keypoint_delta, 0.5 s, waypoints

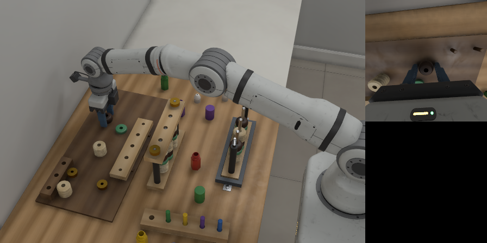R -249 1058 1031, 0 100 -1, 27 1 96, 45. Base. Camera 1082, -1 72 69, 100 1 0

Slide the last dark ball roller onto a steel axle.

R500499500510501539489501461
